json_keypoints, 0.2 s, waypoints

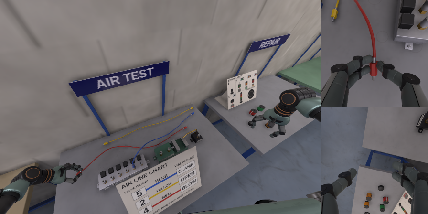R 413 -585 326, 0 -8 -100, 80 59 -5, 69, tips 0 -44 146, 12 42 147, -12 42 147. L 375 457 84, 27 -38 -88, -89 -44 -8, 7, tips 0 12 144, 12 -12 146, -12 -14 146. Base. Camera 132 -8 859, 69 -7 -72, -10 -99 0
{"right": {"points": [413.9, -575.3, 445.7, 377.8, -611.6, 328.4, 449.0, -559.1, 323.7], "thumb": [0.0, -43.7, 145.9], "index": [11.5, 42.1, 146.8], "middle": [-11.5, 42.1, 146.8]}, "left": {"points": [342.3, 503.1, 189.7, 362.8, 451.2, 82.6, 387.2, 463.4, 84.9], "thumb": [0.0, 11.7, 144.2], "index": [11.5, -11.5, 146.0], "middle": [-11.5, -14.0, 146.3]}, "base": [0.0, 0.0, 0.000]}

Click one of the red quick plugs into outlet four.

{"right": {"points": [413.7, -575.4, 445.7, 377.6, -611.7, 328.5, 449.0, -559.0, 323.8], "thumb": [0.0, -43.4, 145.9], "index": [11.5, 42.5, 146.8], "middle": [-11.5, 42.5, 146.8]}, "left": {"points": [330.0, 482.8, 194.8, 365.3, 419.1, 98.9, 382.6, 429.0, 100.8], "thumb": [0.0, -15.3, 128.0], "index": [11.5, 10.1, 135.0], "middle": [-11.5, 9.5, 135.3]}, "base": [0.0, 0.1, 0.000]}
